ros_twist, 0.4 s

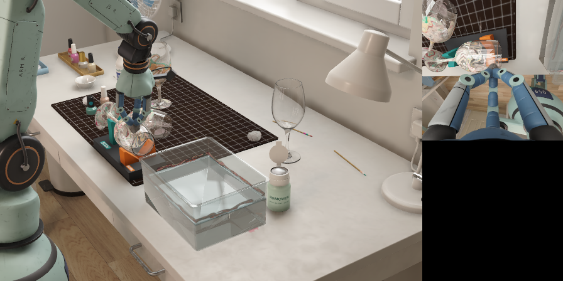R 322 169 161, 0 21 -98, -63 -76 -16, 0, tips 0 -7 148, 5 3 148, -9 7 149. Base. Camera -274 -1229 878, 45 77 -46, 86 -52 -3

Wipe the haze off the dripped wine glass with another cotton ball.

twist: {linear: {x: 0.021, y: 0.004, z: -0.013}, angular: {x: 0.00, y: 0.00, z: 0.00}}
gripper: {position: 0.000}
thumb: {thumb_x: 0.000, thumb_y: 0.000, thumb_z: 0.000}
index: {index_x: 0.000, index_y: 0.000, index_z: 0.000}
middle: {middle_x: 0.000, middle_y: 0.000, middle_z: 0.000}
cmd_vel: {linear: {x: 0.000, y: 0.000}, angular: {z: 0.000}}
